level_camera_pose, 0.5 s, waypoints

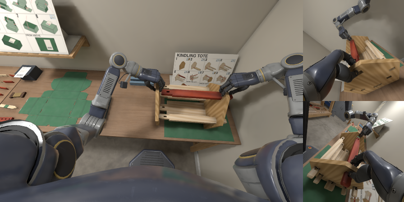R 386 476 320, -16 99 1, -98 -16 10, 12, tips 16 34 124, 26 61 126, 7 61 125, -10 42 56, -22 42 51. L 32 480 349, 32 95 -2, -94 32 7, 12, tips 15 -34 123, 23 -61 125, 8 -61 126, -10 -43 56, -22 -41 51. Base. Head 4 60. Camera 1605, 0 87 50, 100 0 0
R597619330484599501402484510012t500500500i500500500m500500500r500500500l500500500 L508620337532595498406532507012t500500500i500500500m500500500r500500500l500500500 B500500500 E500500

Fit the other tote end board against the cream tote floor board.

R597621330485599501402485510000t503529487i495482493m498484492l501500500 L513620337526597498404526508000t503471487i498515494m498516492 E499500
